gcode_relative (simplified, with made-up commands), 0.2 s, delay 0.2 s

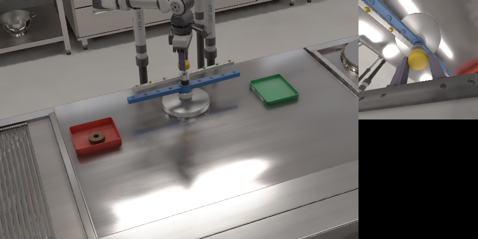R 705 -36 168, -1 -1 -100, 95 -31 0, 39. Camera 2325 -223 1152, -80 8 -60, 13 99 -4

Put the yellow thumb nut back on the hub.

G91 G1 X0.1 Y-0.1 Z-5.8 A0.0 B0.0 C0.0 S25.6
